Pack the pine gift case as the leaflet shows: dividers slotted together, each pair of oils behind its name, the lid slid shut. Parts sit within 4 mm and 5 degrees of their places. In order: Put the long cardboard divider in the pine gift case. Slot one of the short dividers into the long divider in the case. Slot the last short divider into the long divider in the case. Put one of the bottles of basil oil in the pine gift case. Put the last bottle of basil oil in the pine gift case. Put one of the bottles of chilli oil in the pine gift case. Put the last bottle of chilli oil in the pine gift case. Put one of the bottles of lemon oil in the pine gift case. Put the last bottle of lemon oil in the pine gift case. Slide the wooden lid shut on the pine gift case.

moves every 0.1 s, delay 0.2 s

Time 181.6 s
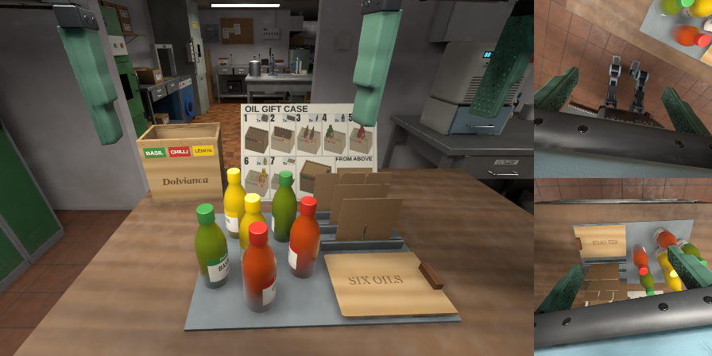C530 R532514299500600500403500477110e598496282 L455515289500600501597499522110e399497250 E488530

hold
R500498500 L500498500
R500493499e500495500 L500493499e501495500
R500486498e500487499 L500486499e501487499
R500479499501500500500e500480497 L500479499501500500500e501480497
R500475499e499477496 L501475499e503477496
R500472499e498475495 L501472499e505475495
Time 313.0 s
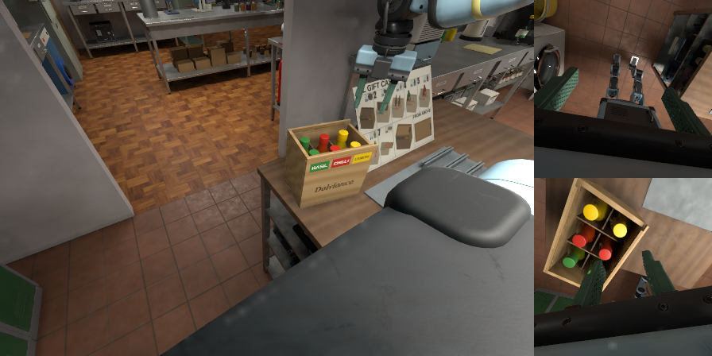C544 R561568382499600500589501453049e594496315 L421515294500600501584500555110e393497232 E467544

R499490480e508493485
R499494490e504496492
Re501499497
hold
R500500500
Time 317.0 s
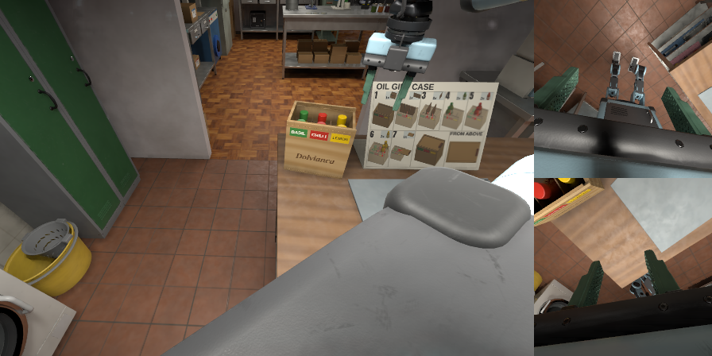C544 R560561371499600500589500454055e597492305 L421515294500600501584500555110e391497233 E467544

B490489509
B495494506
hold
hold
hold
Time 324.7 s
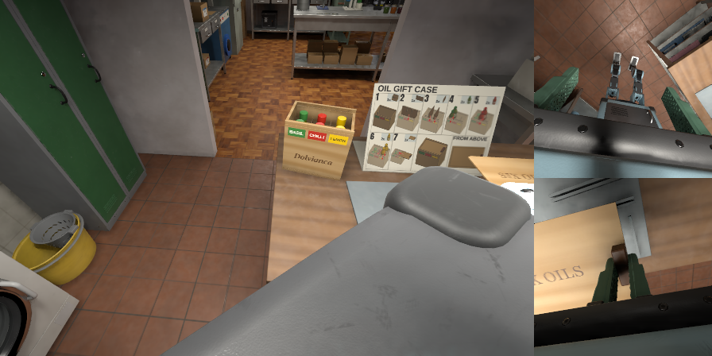C544 R666589345500600500600500491015e633522275 L421515294500600501584500555110e393497232 E467544

R465501539501504500500e495508526
R465501539501504500500
R465502538500504501500
R465501538500504501500
R465501539500504500500
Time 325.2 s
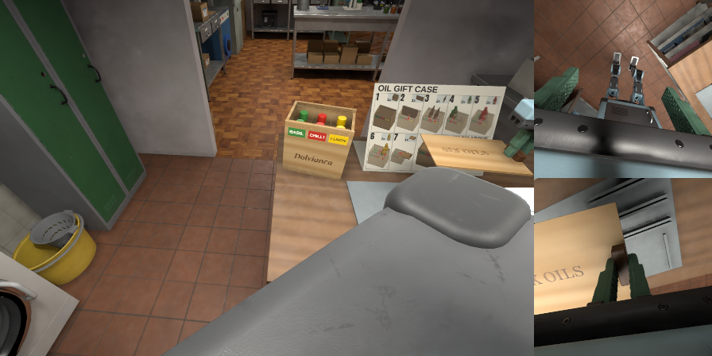C544 R647589365500600500598500482015e630525289 L421515294500600501584500555110e393497232 E467544

R465501539501504500500
R465501538501505500500
R466501537500505500500
R468502535500504500500e472544539
R474502528500503500500e472531532
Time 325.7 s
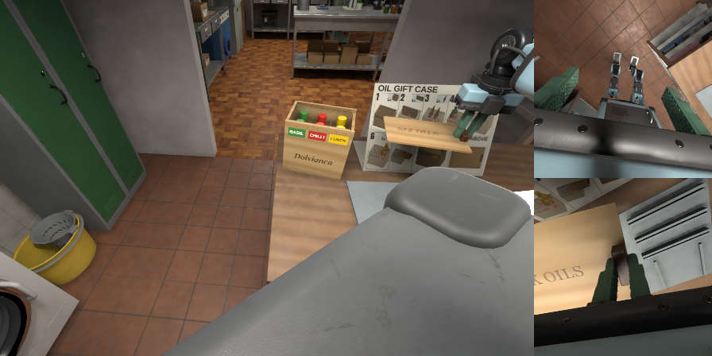C544 R627590386500600500597500474015e623537307 L421515294500600501584500555110e393497232 E467544

R480499521
R489500511500501500500
hold
hold
hold
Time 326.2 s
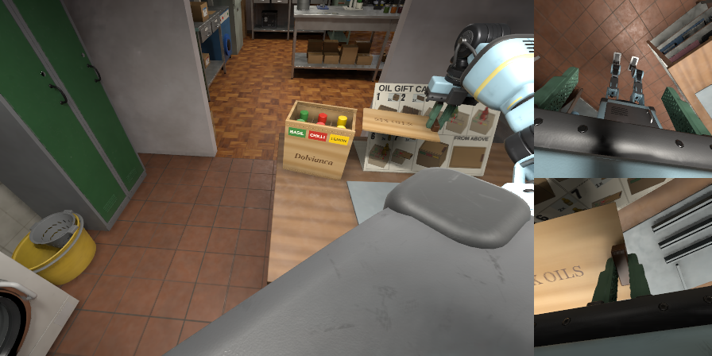C544 R617590397500600499595500470015e611552322 L421515294500600501584500555110e393497231 E467544

R495504501501500500500
R489508502
R488508502
R489505503
R491503503
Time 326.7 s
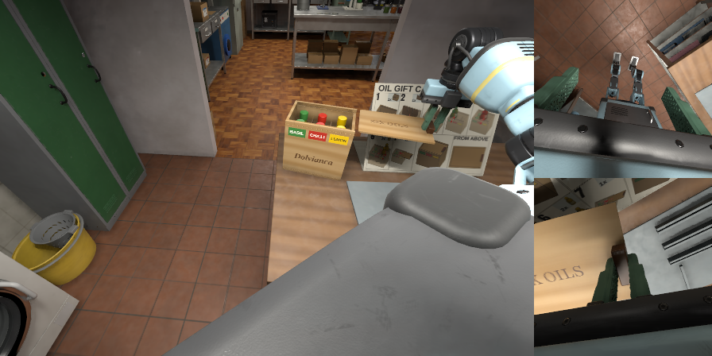C544 R614592397500600500595500470015e611552322 L421515294500600501584500555110e393497231 E467544

R492503503
R492502503
R492501503
R490501503
R489500503
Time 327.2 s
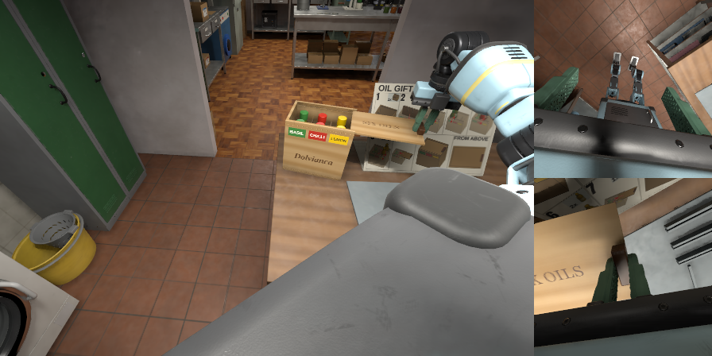C544 R609594399500600500595500470015e609554323 L421515294500600501584500555110e393497231 E467544

R493500502
hold
hold
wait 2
R488500504
R474500508
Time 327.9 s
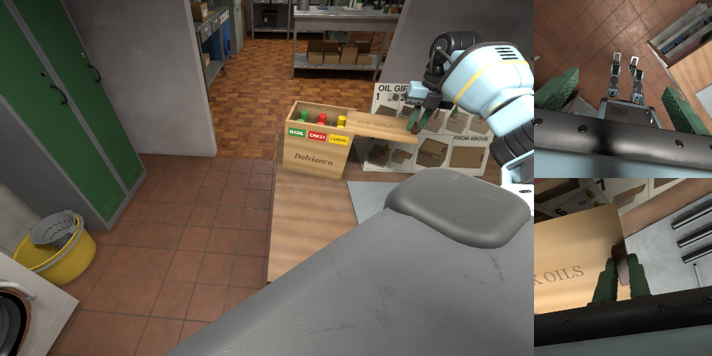C544 R606594400500600500595500470015e608555324 L421515294500600501584500555110e393497231 E467544

R467500511
R466500512
R465500511
R466500511
R466500511
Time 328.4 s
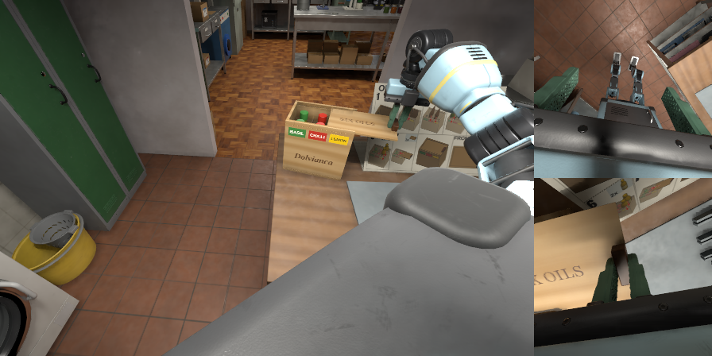C544 R591594405500600500595500470015e601557329 L421515294500600501584500555110e393497231 E467544

R466500511
R468500510
R471500509
R478500507
R485500504
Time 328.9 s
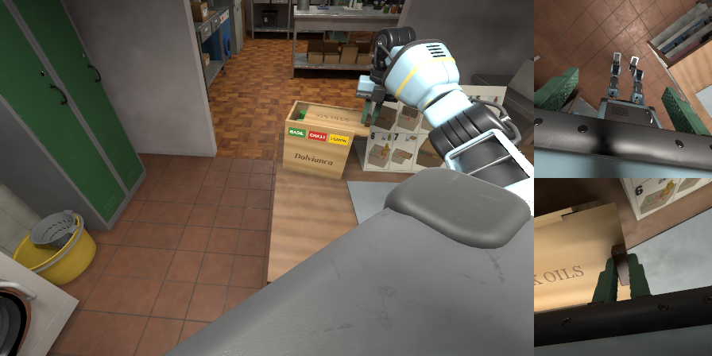C544 R573594410500600500595500470015e588558336 L421515294500600501584500555110e393497231 E467544

R490500503
R491500502
R492500502
R492500502
R495500501
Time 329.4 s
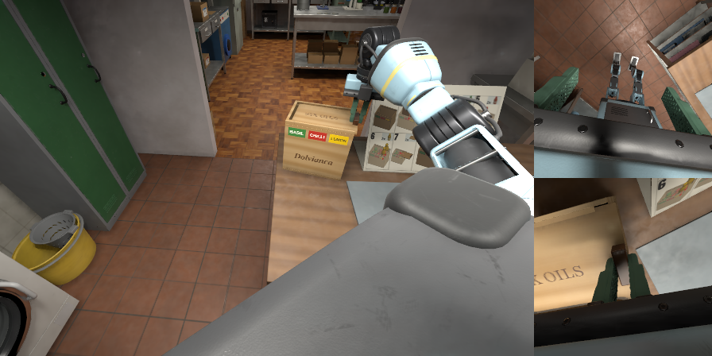C544 R566594412500600500595501470015e582558339 L421515294500600501584500555110e393497231 E467544

hold
hold
hold
R499500500
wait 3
R499500500500500500520
hold
hold
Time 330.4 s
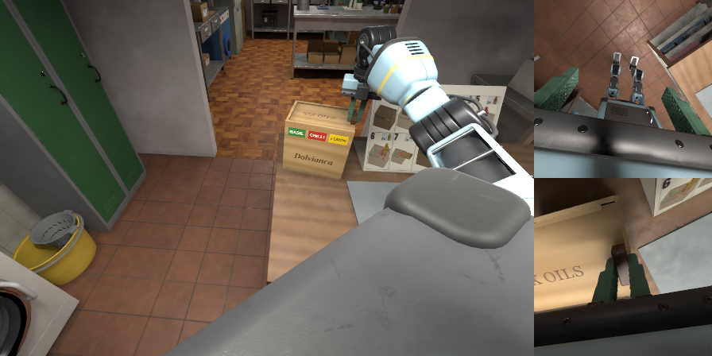C544 R565594413500600500595500470015e580558339 L421515294500600501584500555110e393497231 E467544

hold
hold
hold
hold
R499486500
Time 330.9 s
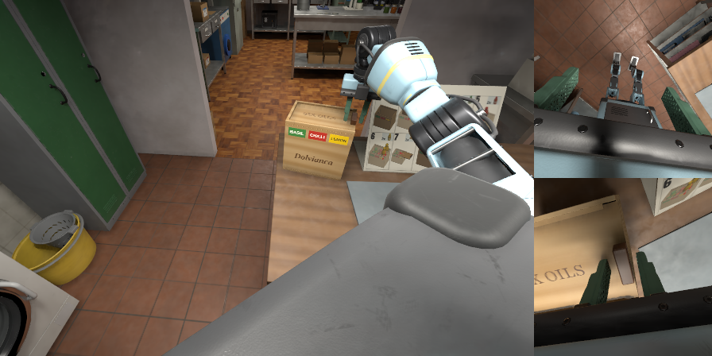C544 R564594413500600500595500470035e580558339 L421515294500600501584500555110e393497231 E467544

R498471499500500500506
R494461492501499500500
R489460483500497500514e510487498
R484466474500496500500e521487493
R478475466500495500511e527487489
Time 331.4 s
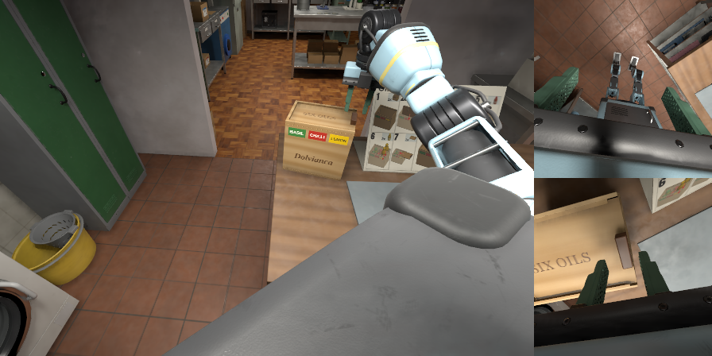C544 R563584412500600501596500471041e580554340 L421515294500600501584500555110e393497231 E467544

R476481462499495500500e526486488
R477483463499495501506e520485491
R482487470499496501500e514490493
R487490479499497500500e507493496
R493495489499498500500e503495498
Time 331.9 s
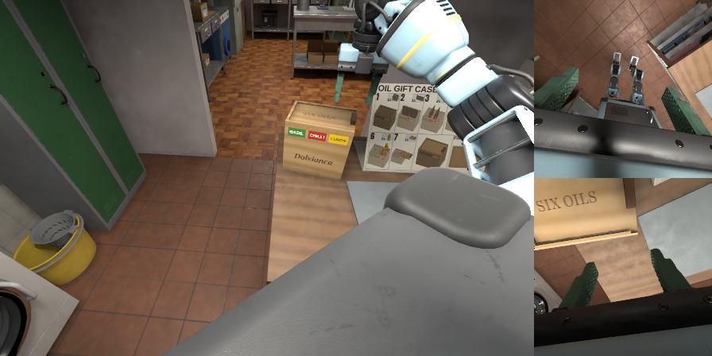C544 R552570394500600501598500479070e592546335 L421515294500600501584500555110e393497232 E467544

hold
hold
R499501500
hold
hold
